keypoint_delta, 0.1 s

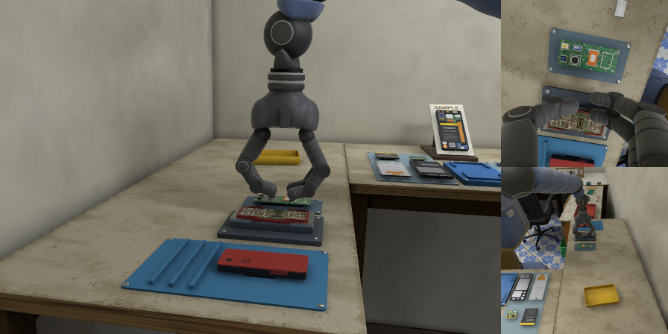R 55 208 682, -1 100 0, 100 1 -8, 16, tips 0 -20 159, 15 18 160, -15 19 161. Camera 251, 0 23 97, 100 -1 0

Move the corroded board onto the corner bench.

R492500470499501505507500497t500500500i500500500m500500500
